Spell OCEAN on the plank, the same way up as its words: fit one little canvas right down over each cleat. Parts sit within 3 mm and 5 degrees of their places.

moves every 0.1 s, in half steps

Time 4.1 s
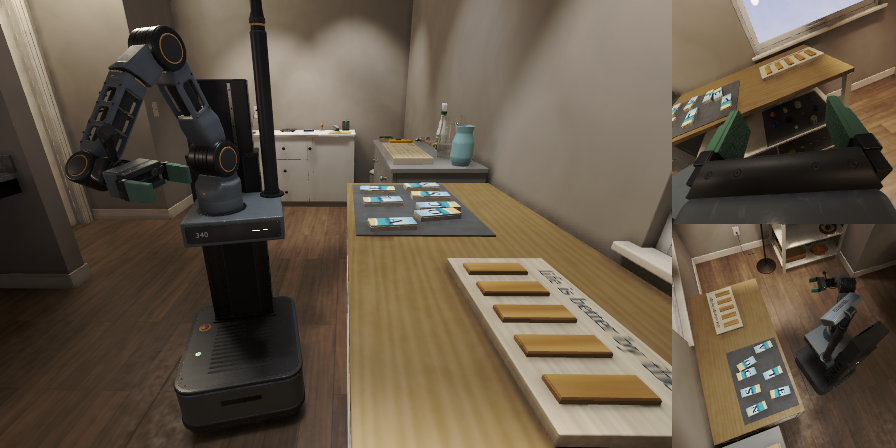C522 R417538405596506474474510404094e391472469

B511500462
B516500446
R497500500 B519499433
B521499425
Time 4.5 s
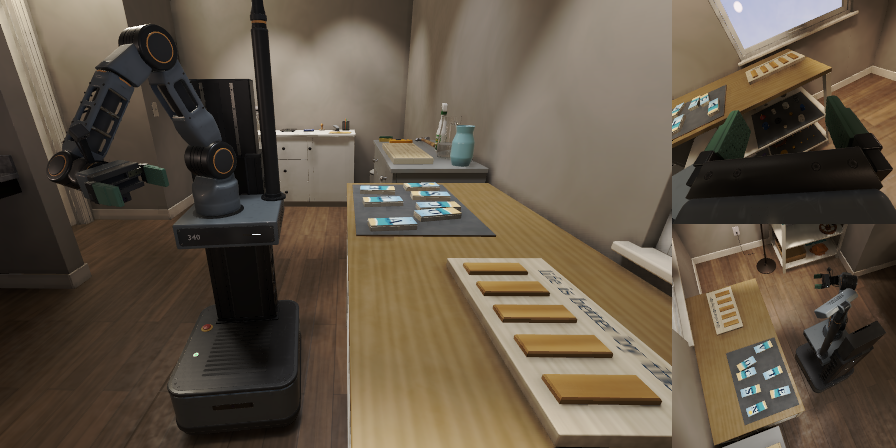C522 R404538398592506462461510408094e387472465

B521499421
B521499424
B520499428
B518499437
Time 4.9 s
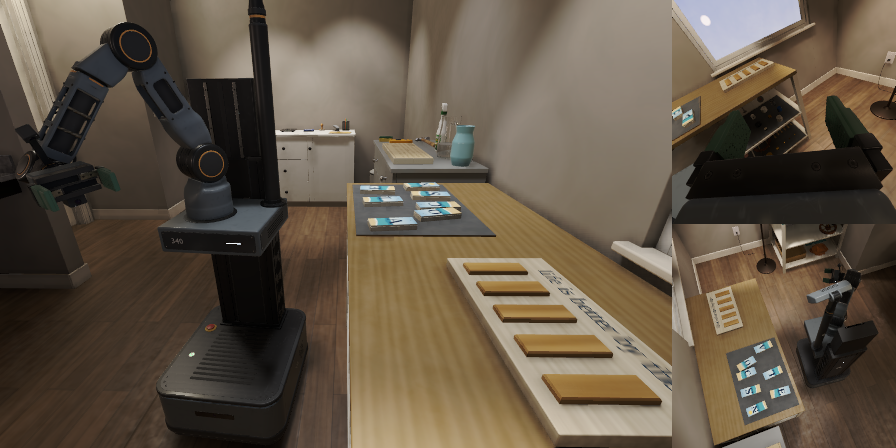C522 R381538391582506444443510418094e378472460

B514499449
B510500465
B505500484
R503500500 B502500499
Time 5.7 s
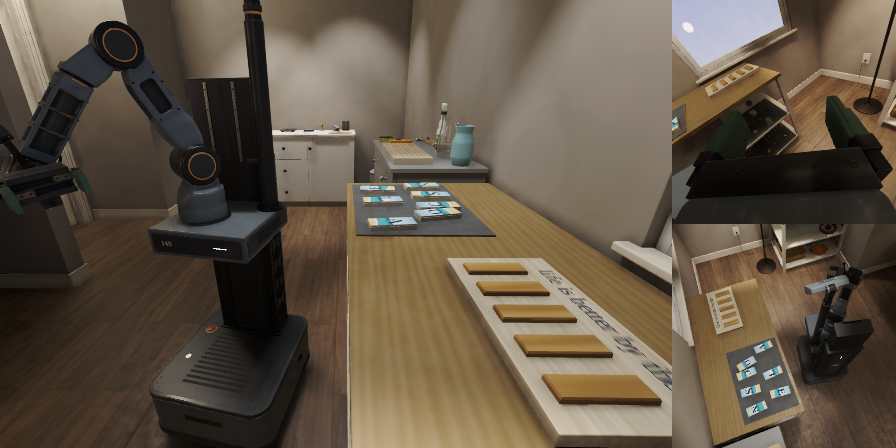C522 R372538388578506438437510423094e374472457

B508500534
B510500539
B512500545
B513500550
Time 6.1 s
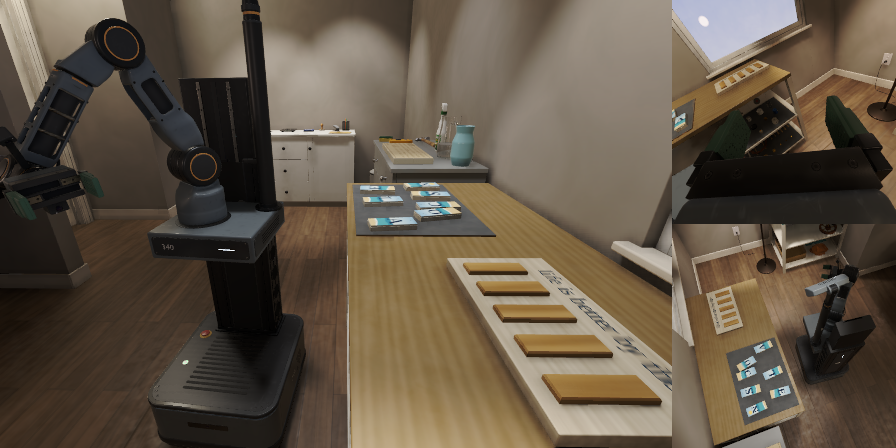C522 R383538381584506447446510416094e378472450

B514501555
B515501561
R502500499 B516501565
B517501568
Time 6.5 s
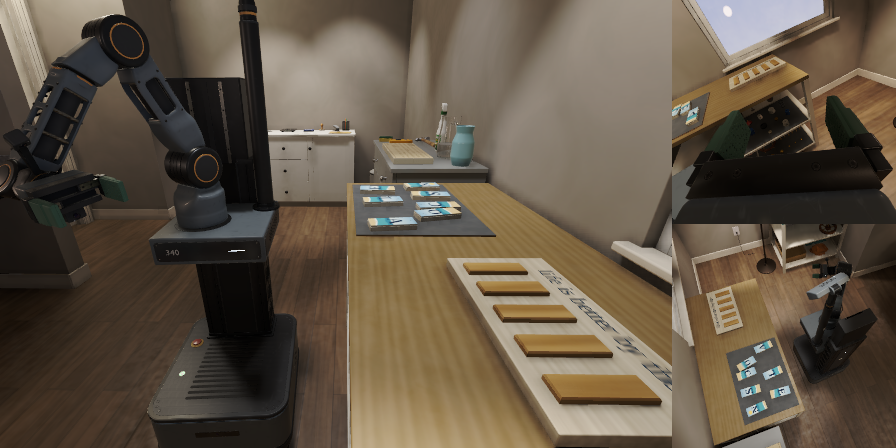C522 R402538374592506462462510408094e384472440

B518501573
B519501576
B520502580
B521502584
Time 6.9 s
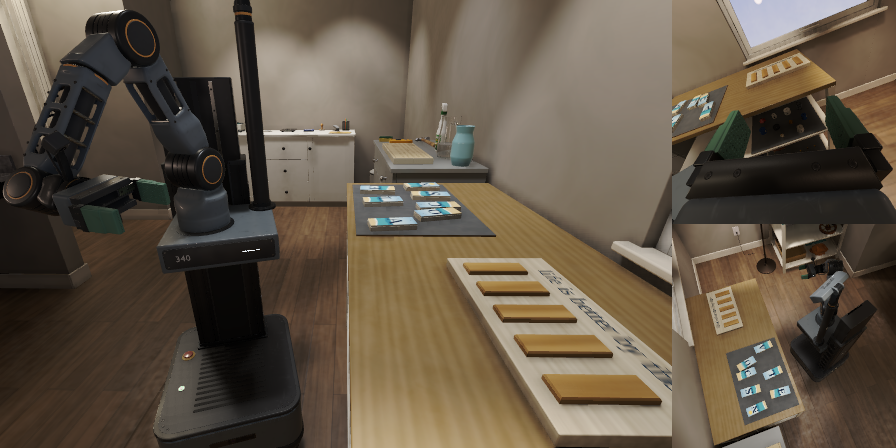C522 R427538369598506483483510402094e396472430

B522502585
B522502584
B522502587
R501500502 B522502589
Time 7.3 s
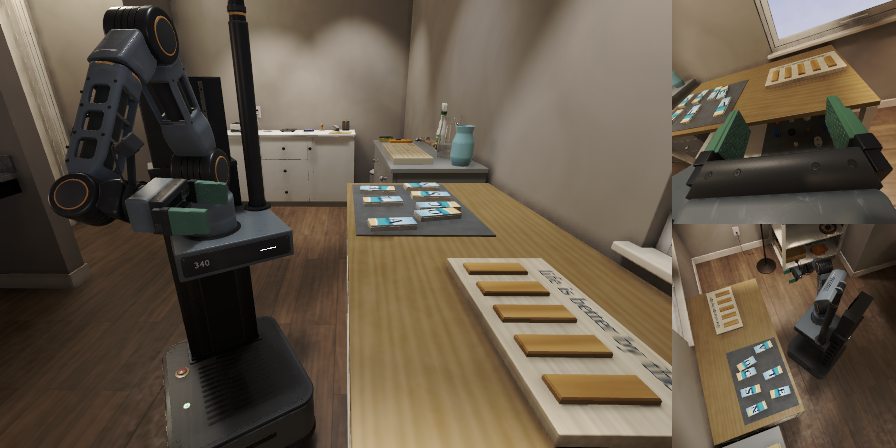C522 R457538370599506508507510401094e411472422

B522502589
B522502588
B522502587
B523502588
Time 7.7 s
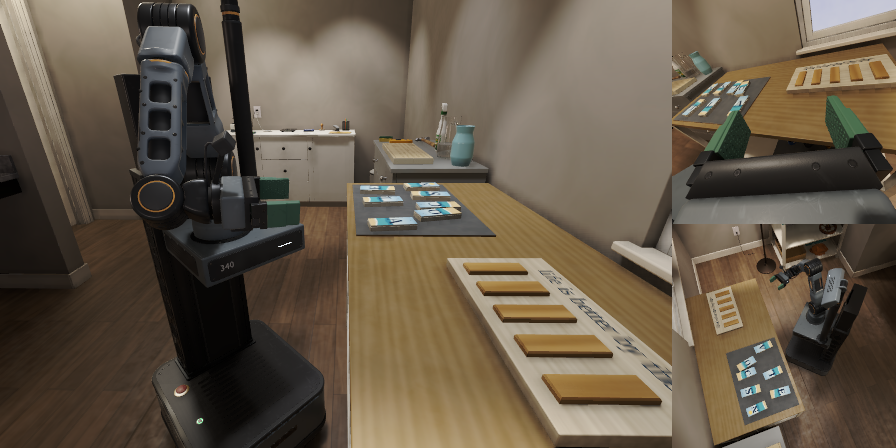C522 R486538380594506533533510406094e428472417

B522502586
B521502584
B520502581
B519502577
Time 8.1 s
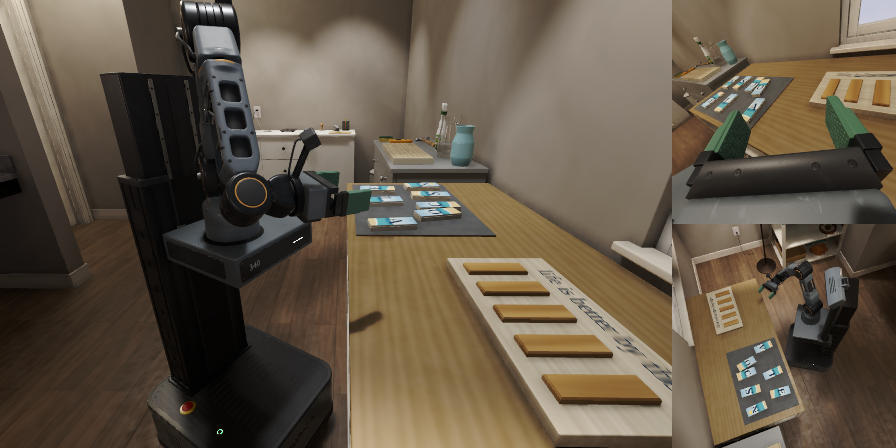C522 R510538395583506555555510417094e445472417

B519502575
B518502572
B517502567
B515502562
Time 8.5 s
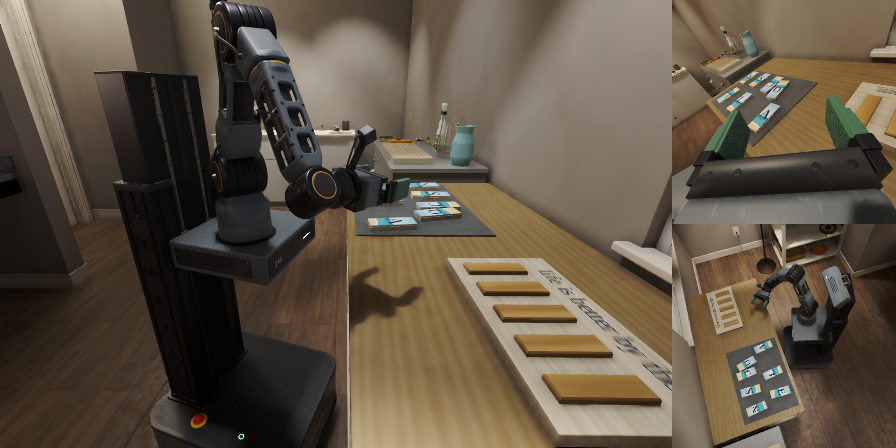C522 R527538412570506572571510430094e459472420

B514502557
R499500498 B513502553
B512501547
B510501541
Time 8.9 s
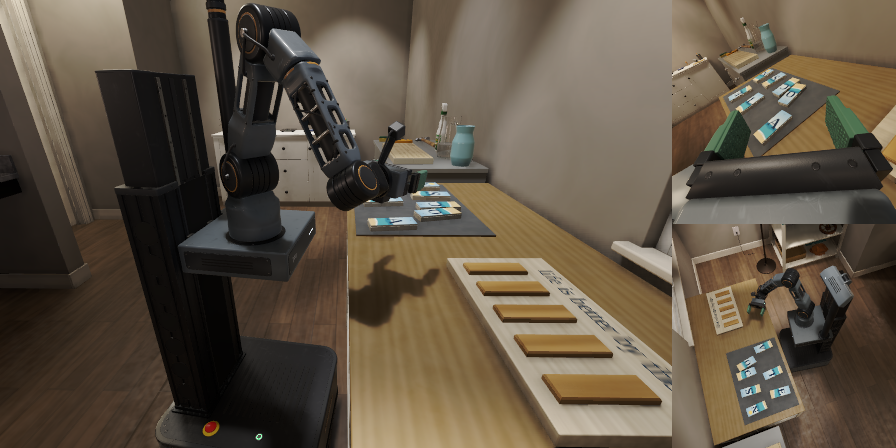C522 R538538427558506581581510442094e469472425

B509501536
B507501531
B506501525
B504501518
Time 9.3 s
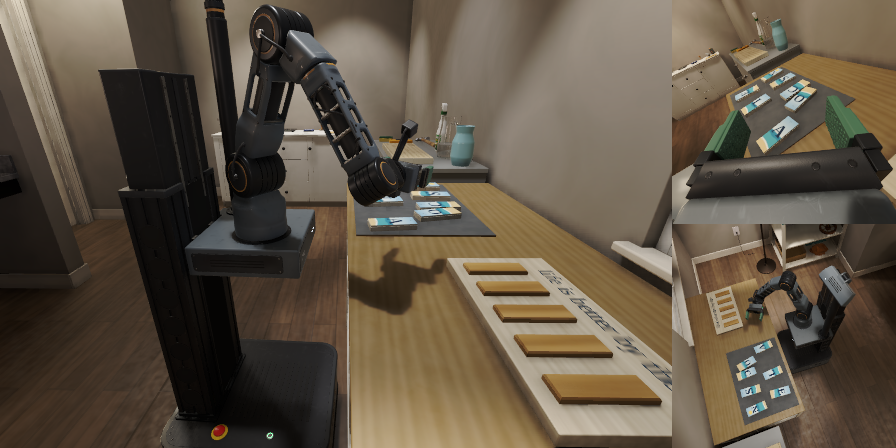C522 R543538436550506586586510450094e474472428

R500500497 B503501512
hold
hold
hold
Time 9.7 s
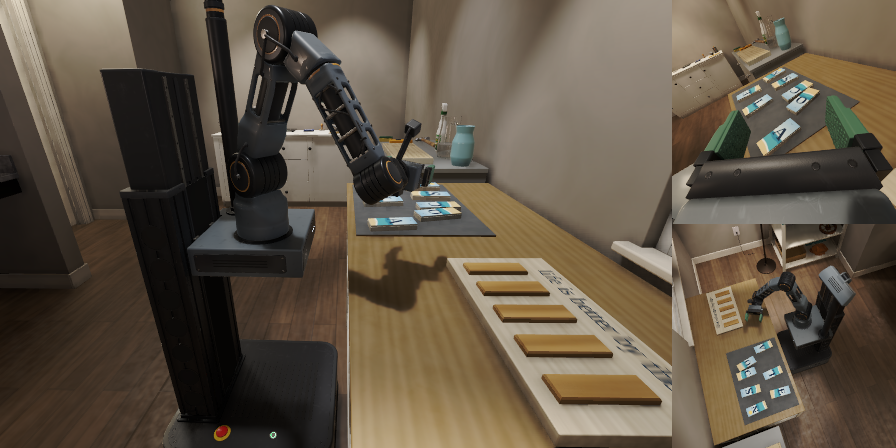C522 R544538438548506587587510451094e475472428

hold
hold
R500502503498496501470 B500500500
R502504506496490501500
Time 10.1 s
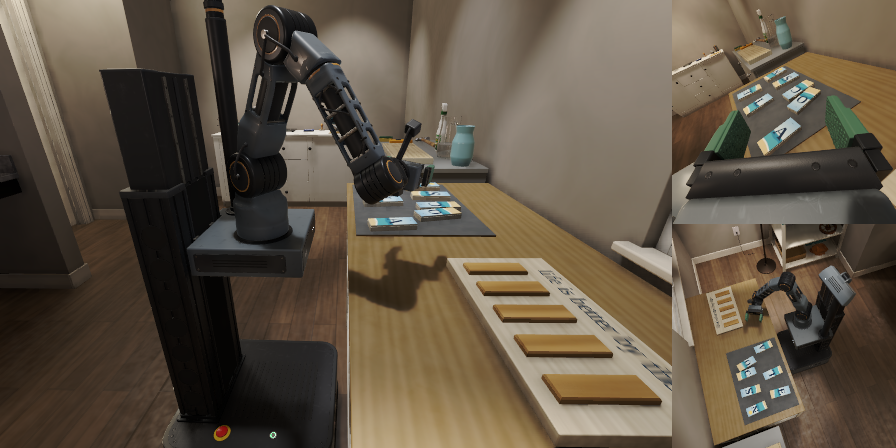C522 R544538438547507588588510453094e476472428

R505508514491480504500
R507512520486470505500
R509518526485466503500
R513520531485466503500
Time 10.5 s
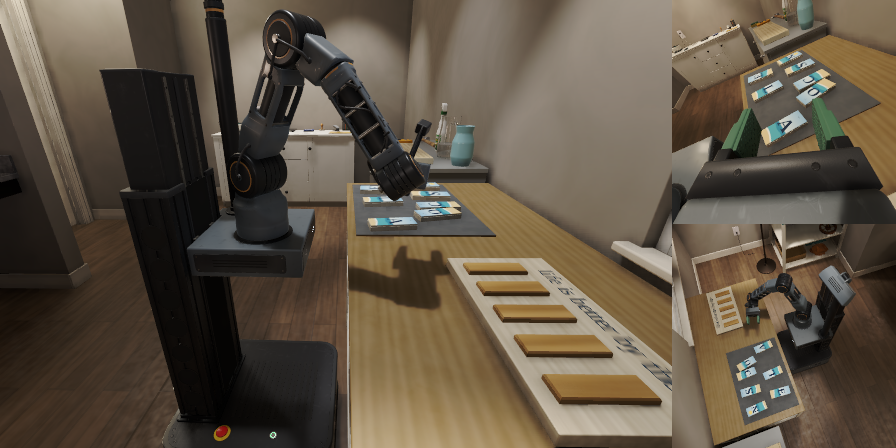C522 R545541443527517595595509471064e480474428

R514522532485464503500
R515522531484464502500
R515522531483464500500
R515520531483466500500
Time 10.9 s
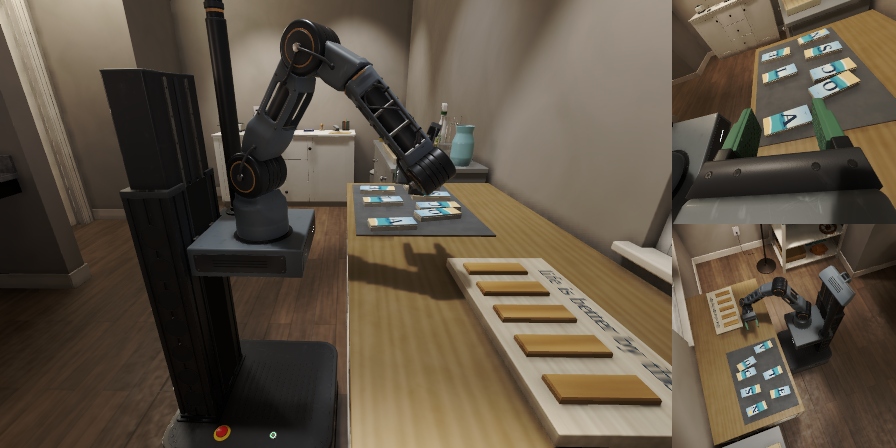C522 R548546449502529596600508496064e488477429

R515522531482466499500
R514522529483466497500
R515522531485464496500
R515522531485464496500
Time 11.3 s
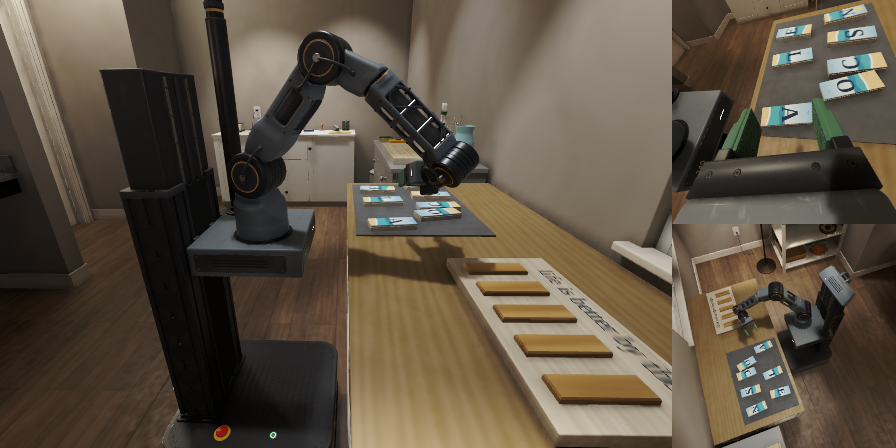C522 R551550456478540589598507520064e496481432

R516522528484466495500
R516520528485466493500
R516520528484466492500
R517522527484466492500
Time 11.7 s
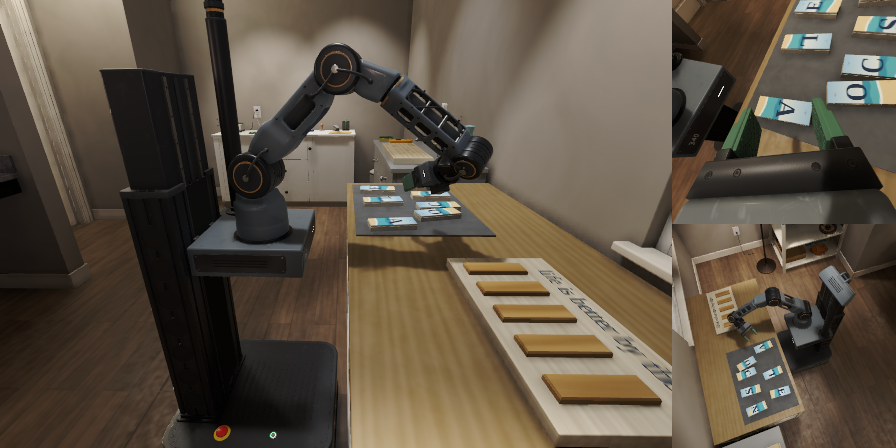C522 R554555462460551576590506543064e503486437

R517520527486466491500
R517522527487466489500
R519522529487466489500
R517522527489466488500
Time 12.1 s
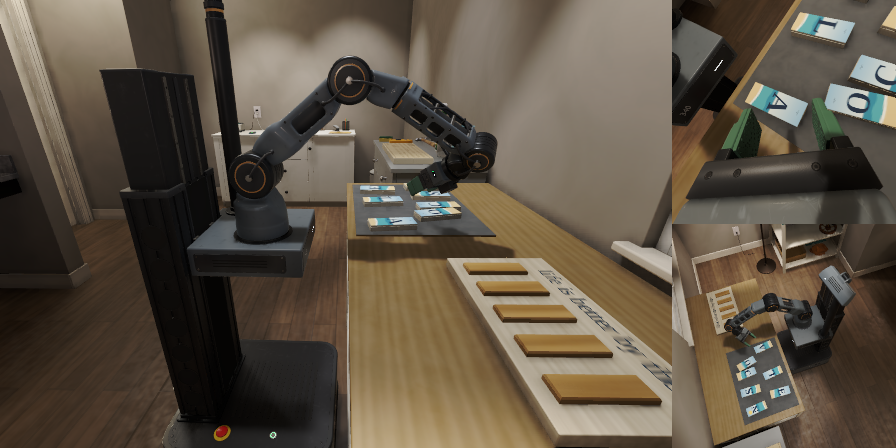C522 R558559468447561559577505564064e508491443

R519520526489464488500
R519520526489464488500
R520522527489466486500
R520522527491466484500
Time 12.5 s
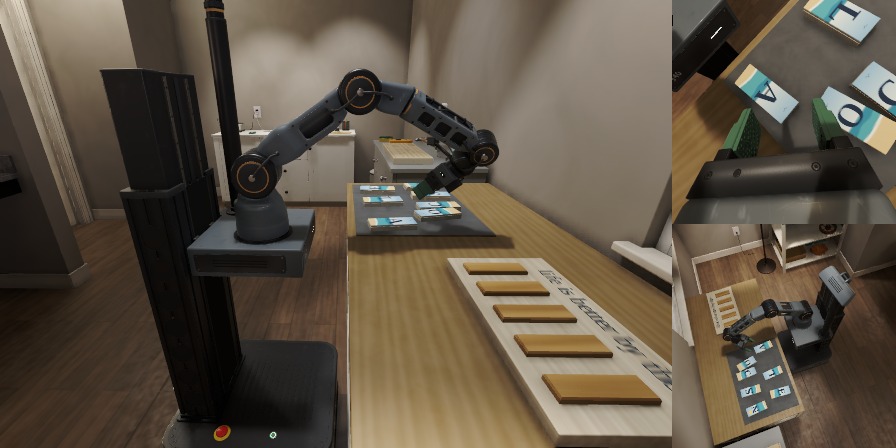C522 R562564473441570540559504581064e513497449

R520520527492466486500
R520520527494466485500
R523520528494466485500
R522520526495466484500
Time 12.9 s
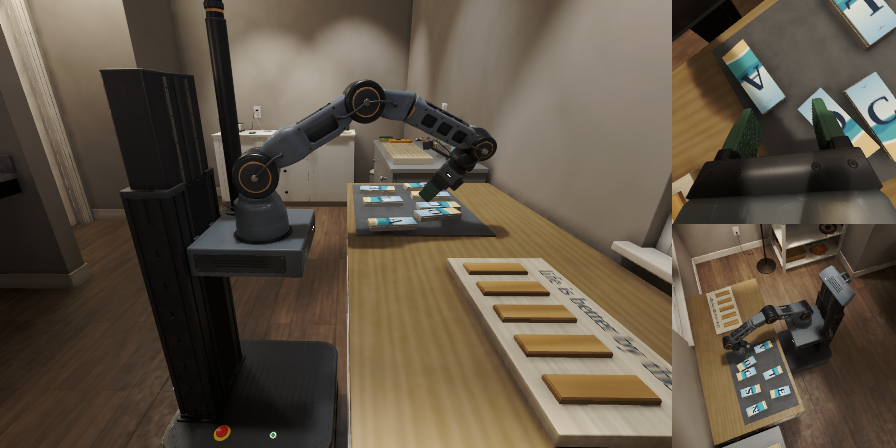C522 R567568479441578521537503593064e516502456

R523522528495466484500
R523520528497466482500
R523520528497466482500
R523520528498466484500
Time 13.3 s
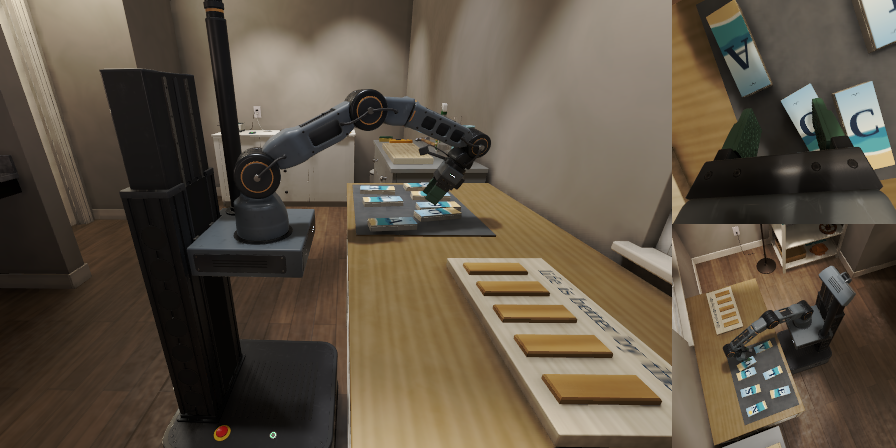C522 R571572485448585506513502599064e518507463

R523520528500466483500
R523520528501466482500
R521516522503466483500
R516512518502470486500
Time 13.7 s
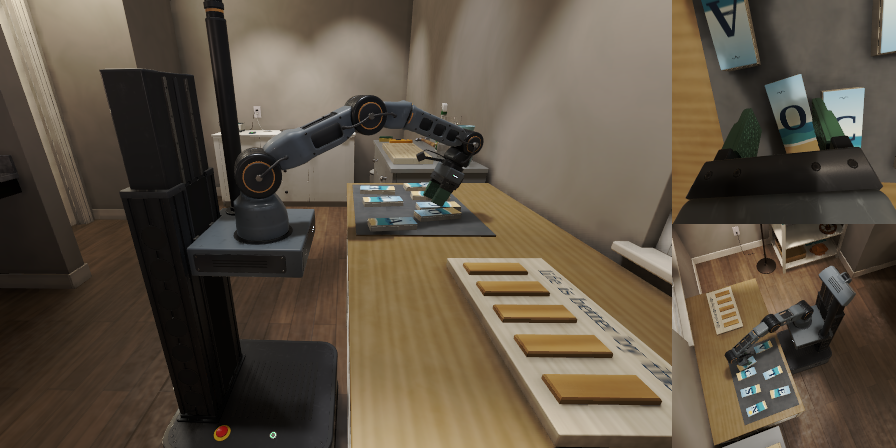C522 R576576490458591495489500599064e518510468

R511510512502478489500
R507506510501484492500
hold
hold
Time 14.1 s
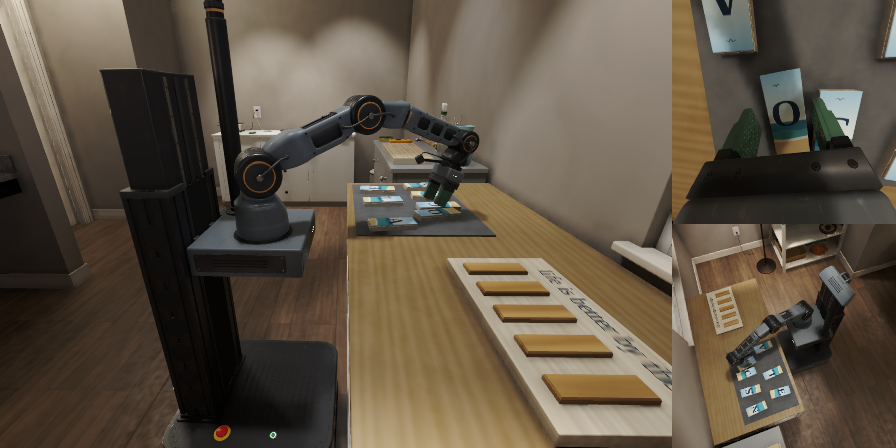C522 R577577492463593492480500598064e518510470

hold
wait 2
R500506497
R499514496502500499500
R498526497502502499500
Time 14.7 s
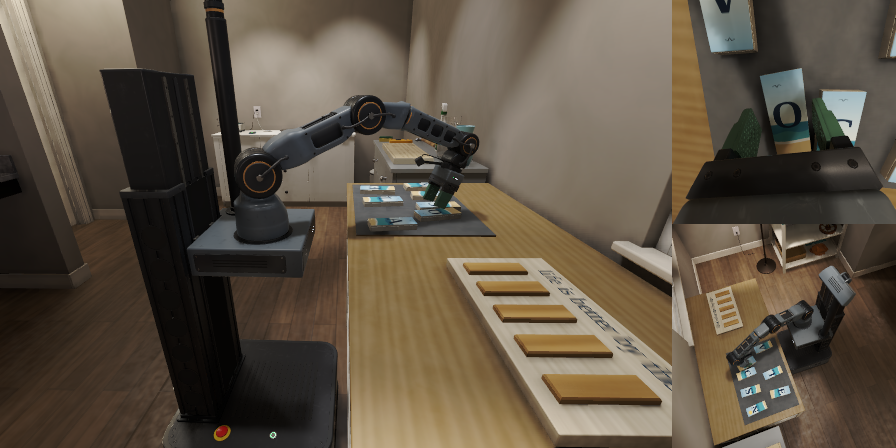C522 R577579491463593493480500598064e518510470

R499532498
R499536498
R499536498
R499528498
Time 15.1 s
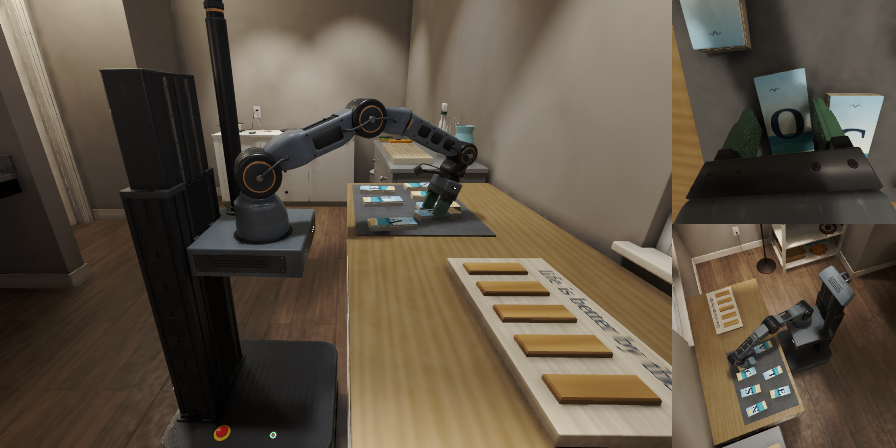C522 R577586491463593493481500598064e519512470

R500520500
hold
hold
R500500500
R500500500500500500460
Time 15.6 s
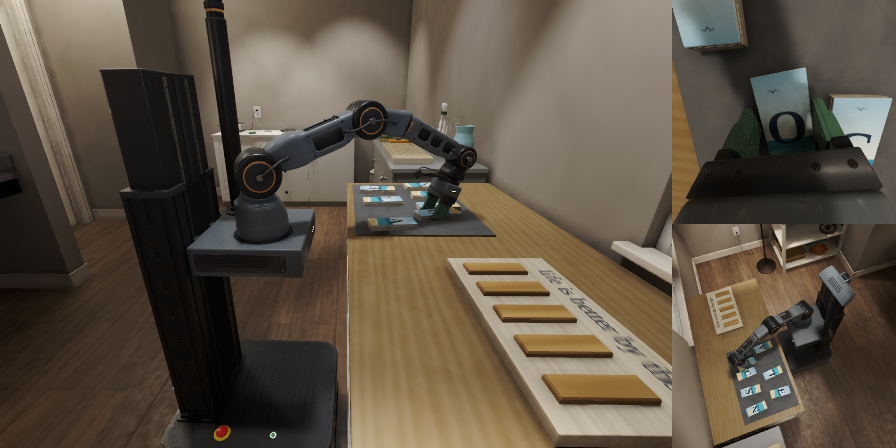C522 R577588491463593493481500598064e519514470

R500500500500500500460
R500500500500500500460
R500500500500500500460
R500500500500500500490
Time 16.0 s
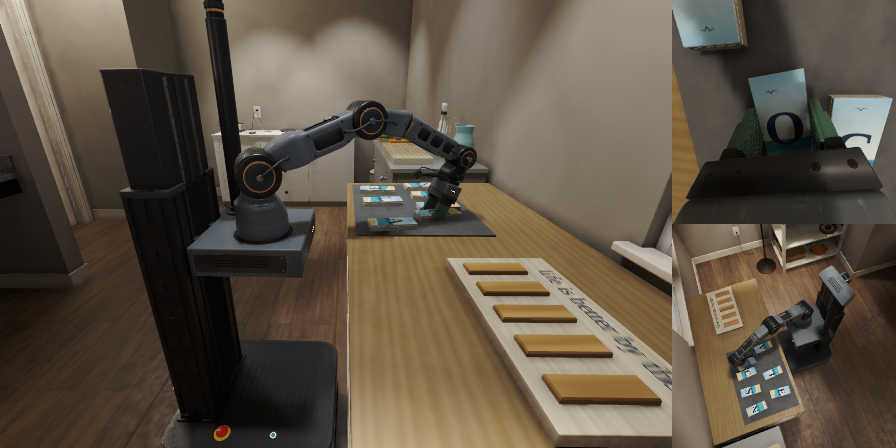C522 R577588491463593493481500598056e519514470

R500500500500500500490
R500500500500500500490
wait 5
R500490500
R500480500
R502466499
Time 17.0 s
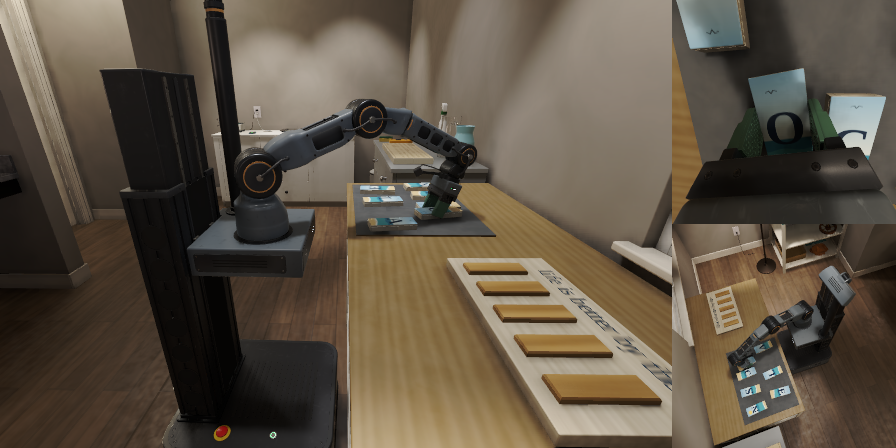C522 R577586491463593493481500598055e519513470

R502456499
R500448497500506500500
R501446494500512500500
R501452487500522500500
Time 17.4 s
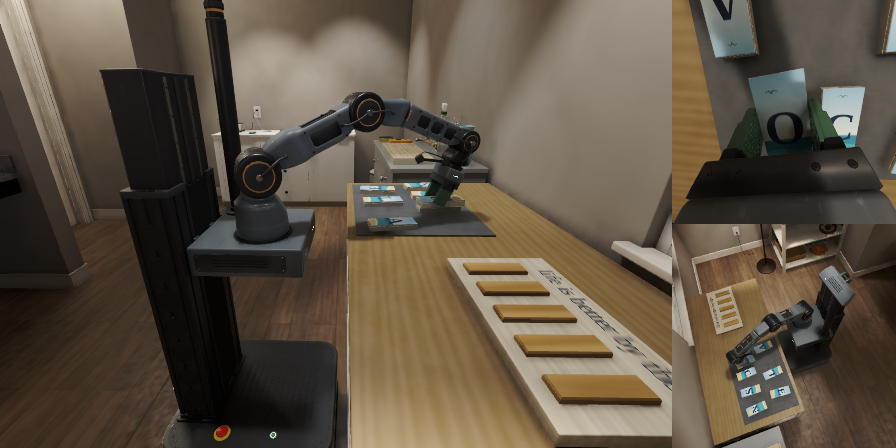C522 R577575490463593495486500599055e517509469

R501458482500530500500
R503474473500536500500
R503488468500538500500
R504496465501540502500
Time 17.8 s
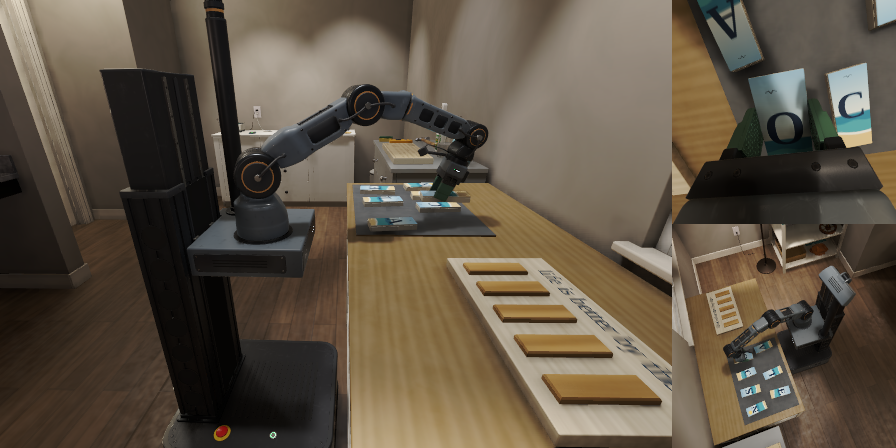C522 R577570484463593505513500599055e516504464

R504498465500540500500
R506500464500540500500
R506500464500538500500
R504498462500538500500
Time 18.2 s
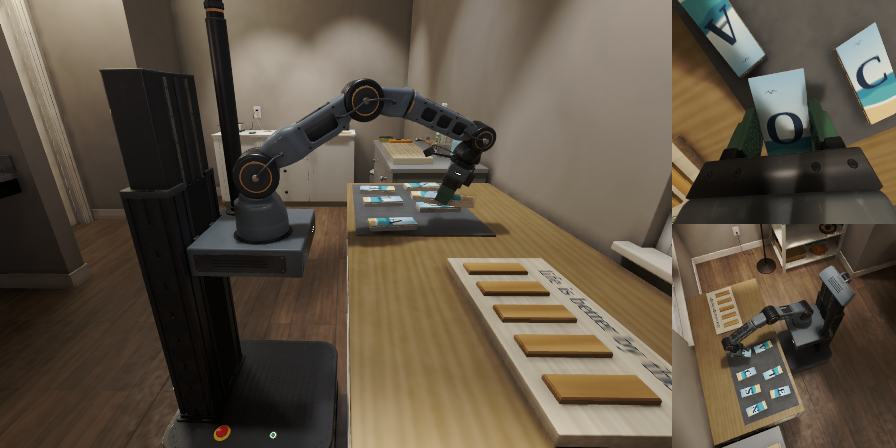C522 R579570477466593515540500592055e516501458

R504500462500540500500
R504500462500540500500
R506500464500538500500
R506498464499538498500
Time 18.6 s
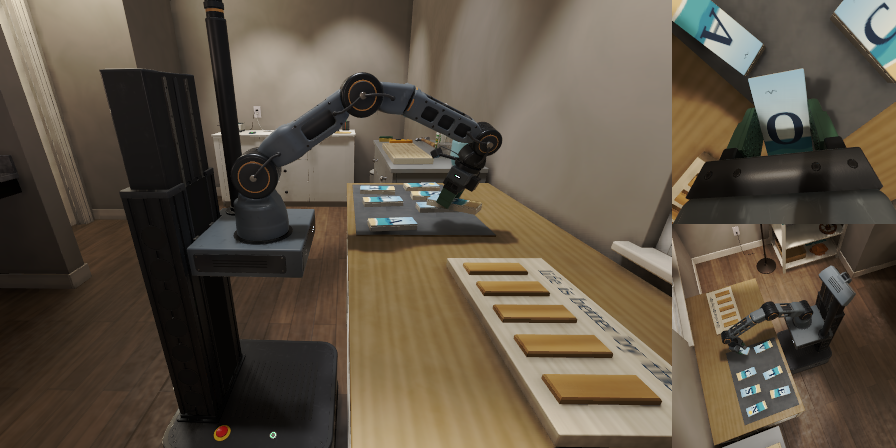C522 R580570469471593524564500577055e514498453

R506498464500538500500
R506498461500540500500
R507500462500540500500
R506500464500538500500
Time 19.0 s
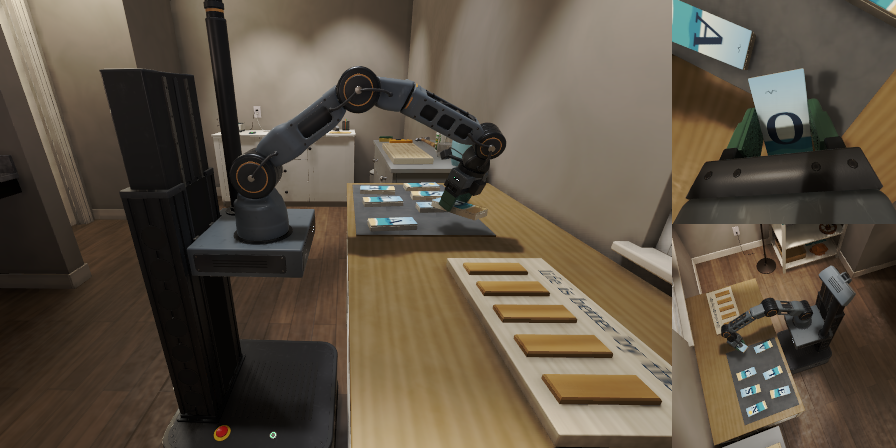C522 R581570461479593531583500555055e512496448

R507500462500538500500
R506500461500540500500
R506498461499540498500
R506498461499538498500
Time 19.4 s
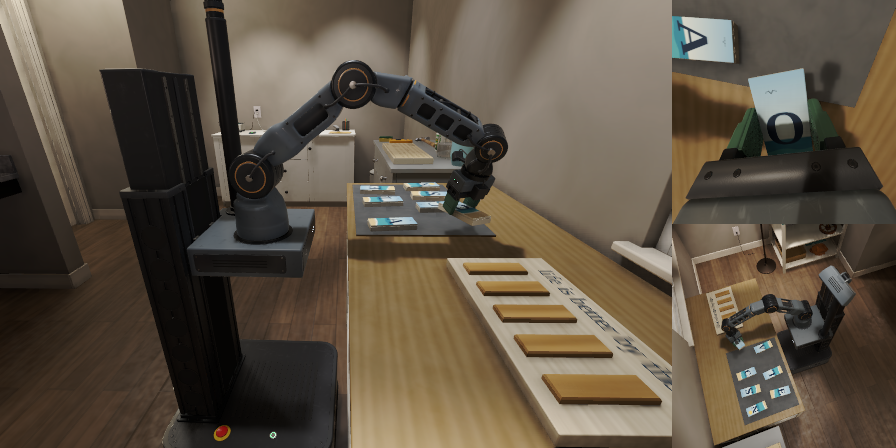C522 R583570453489593535596500530055e510493443

R507500462500538500500
R506500461500538500500
R506500461500540500500
R506500461500540500500
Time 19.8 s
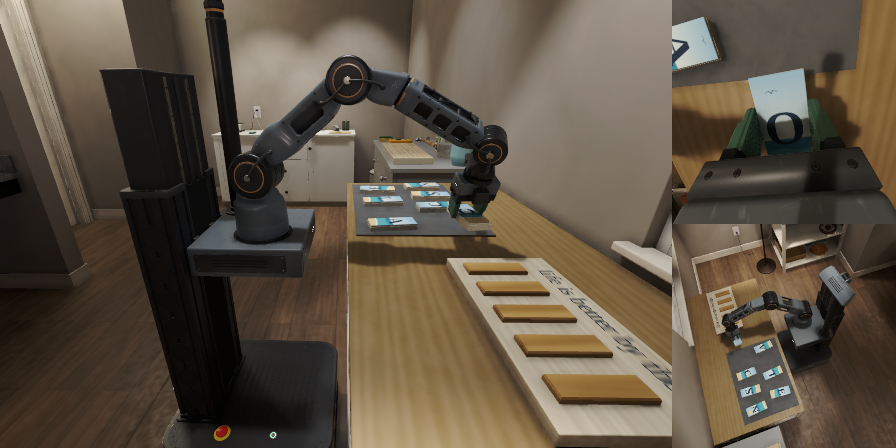C522 R584570445500593537600500501055e508491439

R507500462500538500500
R506498461500538500500
R506498461500538500500
R506500458500540500500
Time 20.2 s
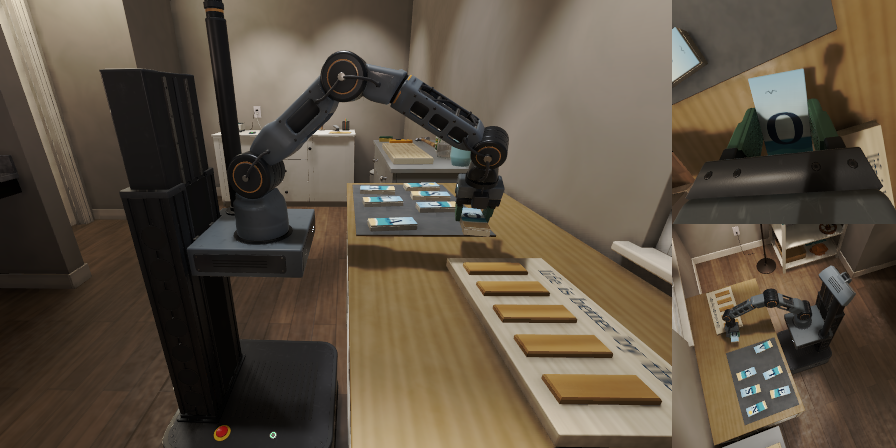C522 R586570437510593536597500474055e506490436

R508500460499540498500
R508500460499540498500
R506500461500538500500
R505500459500538500500
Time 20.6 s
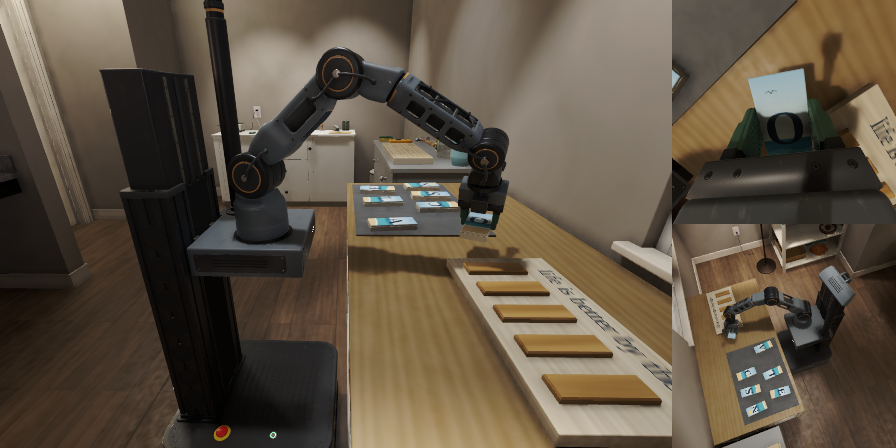C522 R587570429520593532585500448055e504488433

R505500459500538500500
R505498459498540501500
R506500458498540501500
R506500458499538498500
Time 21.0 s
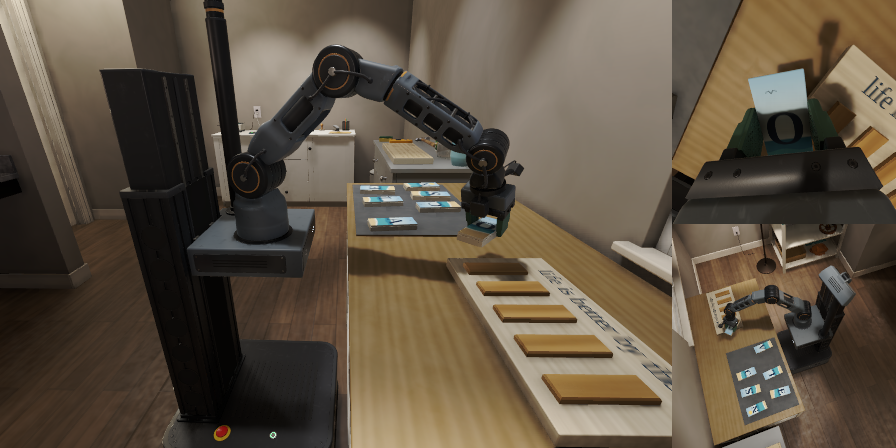C522 R588570420527593525567500426055e503488431

R505500459499538498500
R505500459500540500500
R505502459500540500500
R505506459500538500500
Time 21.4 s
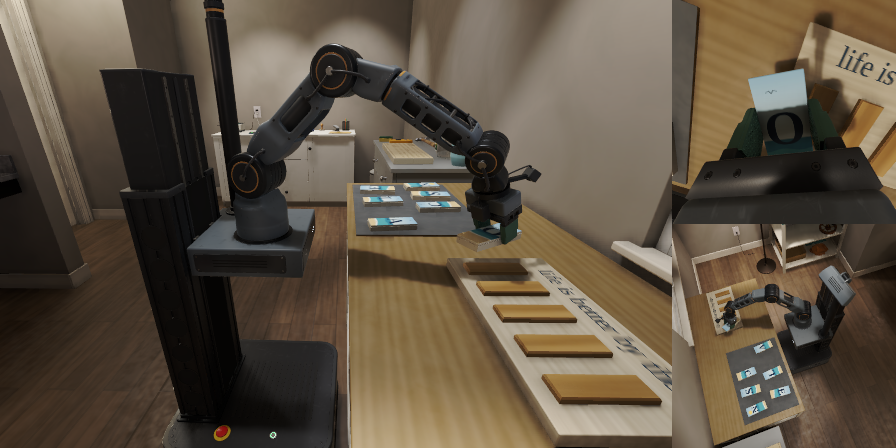C522 R590571412534593516543500410055e502487430

R504508458500538500500
R505508459500538500500
R504506462500538500500
R505506466499538498500
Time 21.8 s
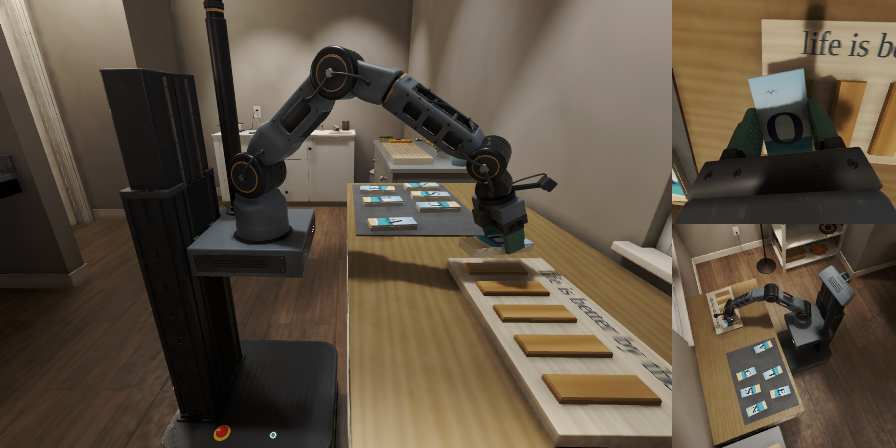C522 R591572403537593507517500401055e502488428

R503506470499536498500
R500504480500526500500
R499502488500518500500
R501500494
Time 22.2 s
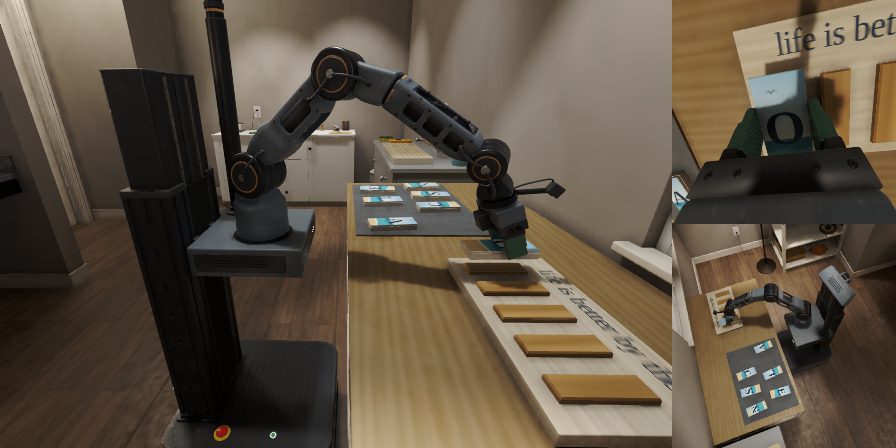C522 R591573400538593500499500400055e502489427

hold
hold
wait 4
R501504502
R502510503
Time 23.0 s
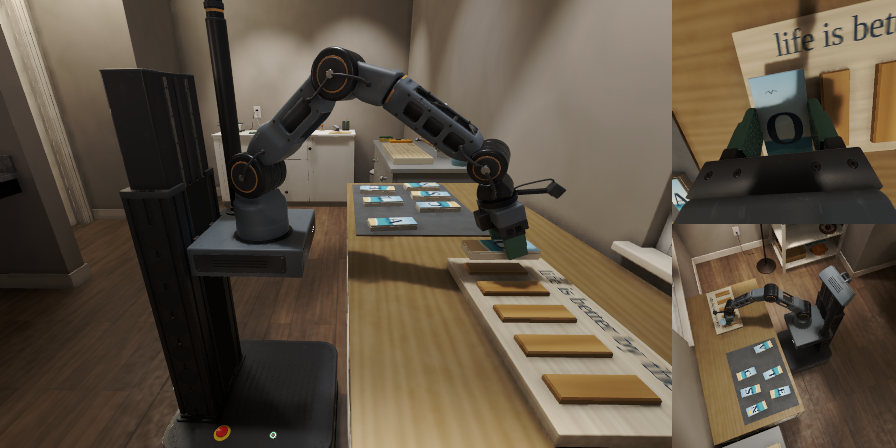C522 R591574400538593500499500400055e503489427

R502518503500502503500
R501524502
R501528502
R501530502
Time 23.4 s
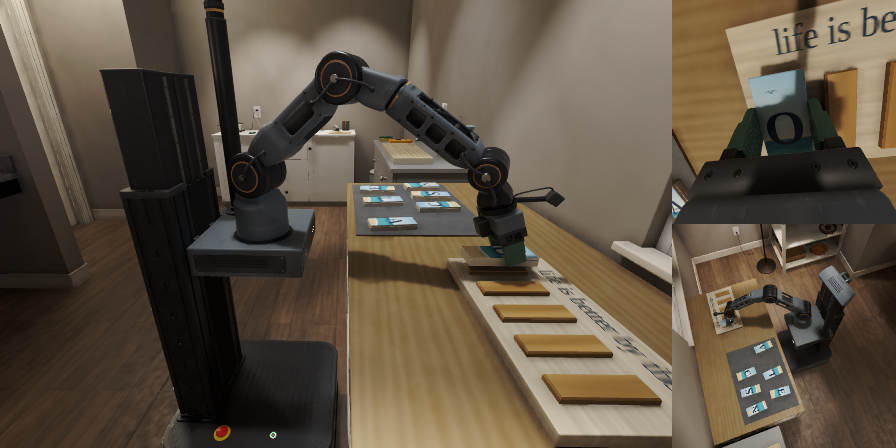C522 R592578400536593499498500400055e505491427

R500528500
R500528500
R500520500
R501516502500500497500
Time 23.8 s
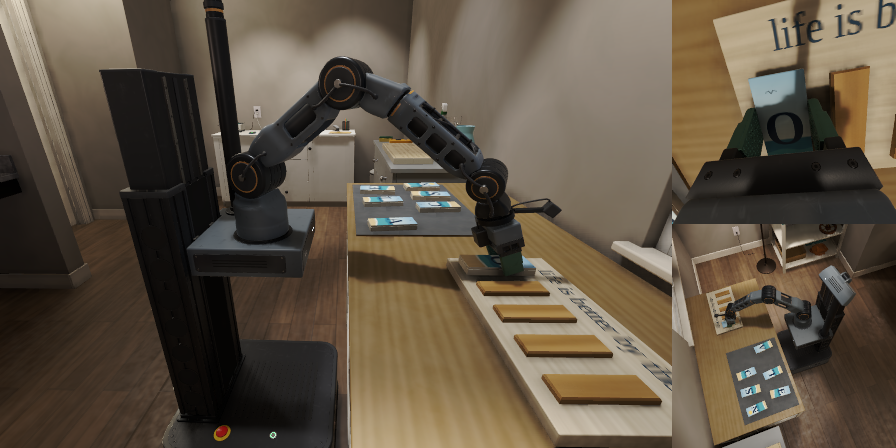C522 R591584400536593499498500400055e506493426

hold
hold
hold
R503504500500500500510
R503504500500500500506
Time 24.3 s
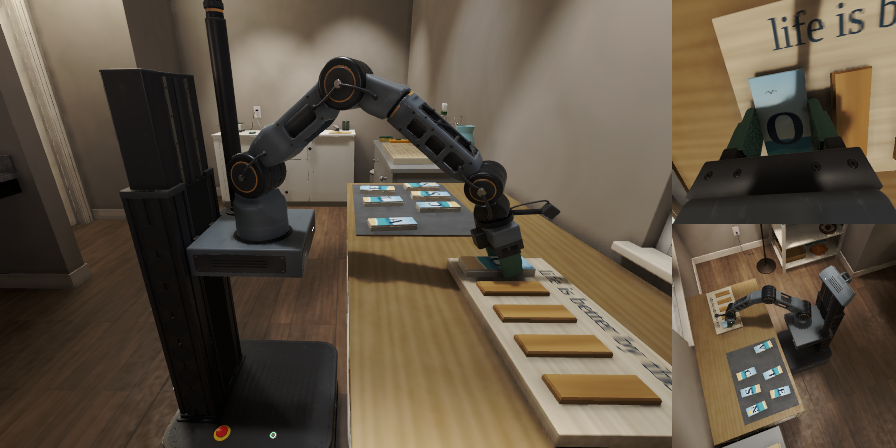C522 R591584400537593500498500400055e506493426

hold
hold
R500502500
hold
R500496500
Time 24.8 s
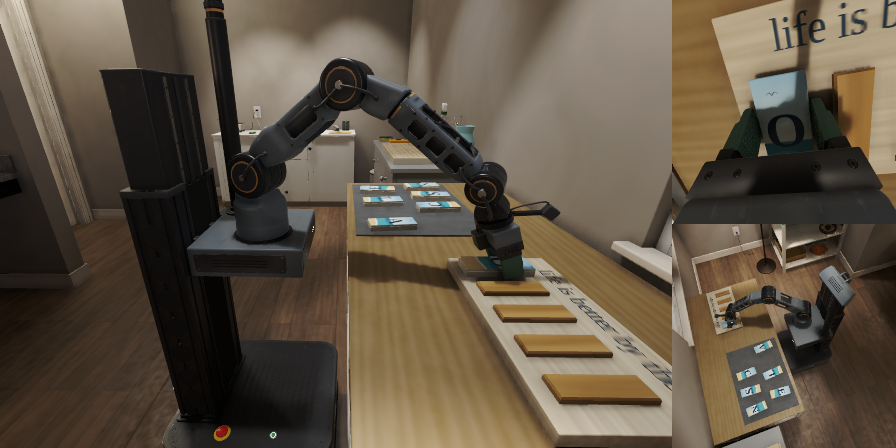C522 R592585400537593500498500400061e507494426

R500490500
R500480500
R500472500
R500464503500498500500
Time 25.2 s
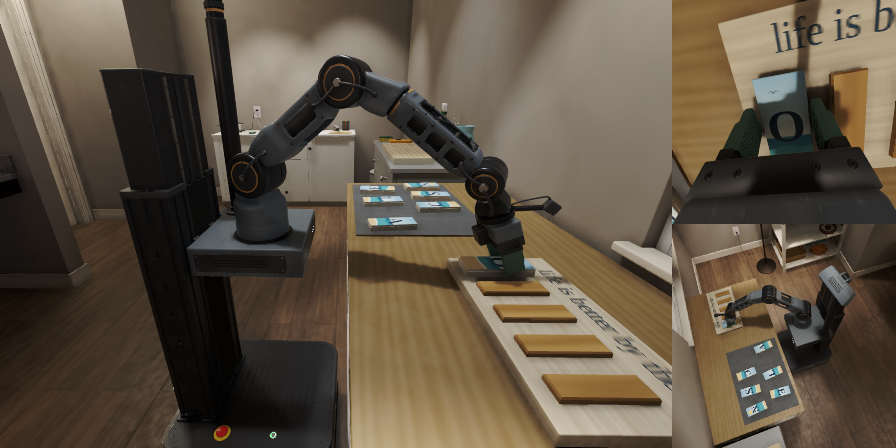C522 R592581400537593500498500400061e505492427

R499460506498492501500
R501462514500484503507
R502466523500474503500
R500478534501466504500
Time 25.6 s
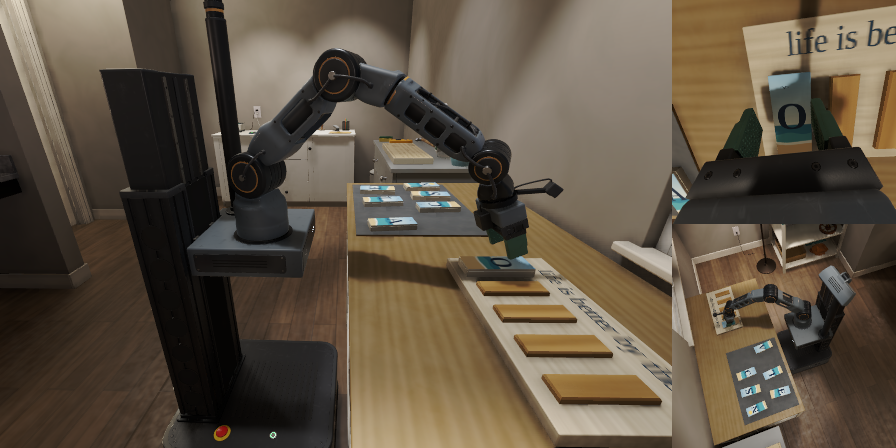C522 R592573403536593503509500400061e503489428

R499488543501462504500
R501494549499460506500
R502498550498460504500
R501500552498460504500
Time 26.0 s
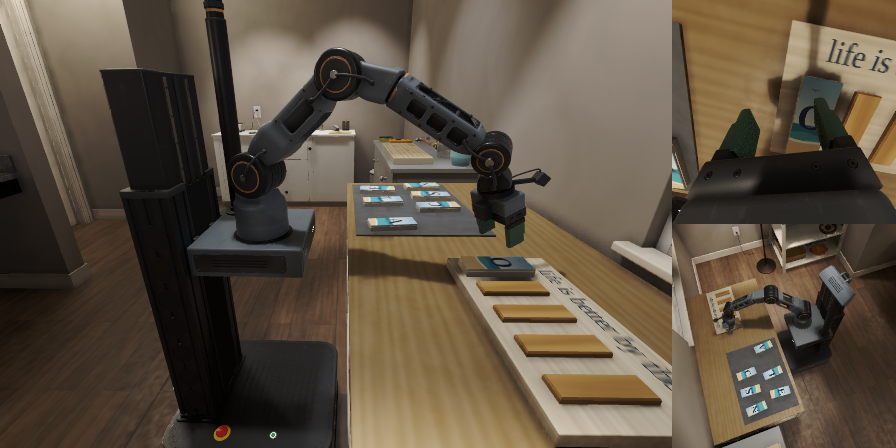C522 R592572413531595512537500407068e504489430

R500500550498462504500
R500500550498462504500
R501502552498462504500
R501502552498460504500
